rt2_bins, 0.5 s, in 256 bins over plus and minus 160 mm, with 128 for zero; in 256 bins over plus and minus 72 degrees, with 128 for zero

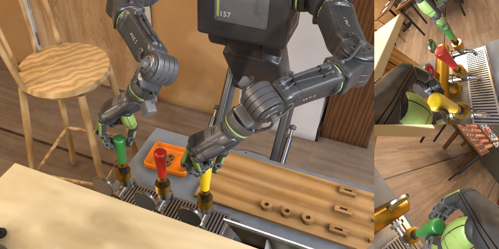R 628 -106 250, 0 0 -100, 41 -91 0, 23, tips 14 27 124, 24 65 125, 5 65 125, -10 42 56, -22 41 51. L 628 113 250, -1 -1 -100, -43 90 0, 23, tips 17 -28 124, 24 -65 125, 7 -66 125, -10 -42 56, -22 -41 51. Base. Camera 1284 385 985, -69 -33 -65, -42 91 -2

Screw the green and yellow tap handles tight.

0 127 128 128 128 128 128 160 128 121 129 128 135 128 128 134 129 128 127 133 128 127 131 127 128 128 128 128 128 164 128 136 129 128 122 129 128 123 128 128 130 133 127 128 130 128 128 128
